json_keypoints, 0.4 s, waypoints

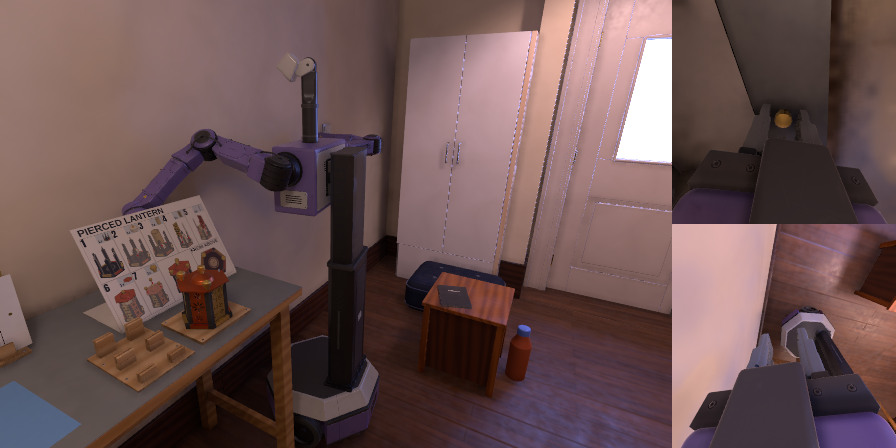R 270 -499 172, 0 0 -100, -97 -26 0, 36. L 462 472 20, 0 0 -100, 86 -50 0, 36. Base. Camera -535 1332 607, 32 -89 -33, -94 -34 1
{"right": {"points": [270.1, -499.1, 292.4, 296.7, -491.6, 172.4, 243.0, -506.2, 172.4]}, "left": {"points": [461.9, 472.7, 139.9, 486.3, 458.3, 20.0, 437.8, 486.5, 19.8]}, "base": [0.0, 0.0, 0.000]}

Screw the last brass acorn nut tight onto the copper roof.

{"right": {"points": [269.7, -499.4, 292.3, 296.4, -491.9, 172.3, 242.7, -506.5, 172.3]}, "left": {"points": [461.3, 472.4, 139.3, 470.4, 467.1, 19.4, 453.0, 477.3, 19.3]}}
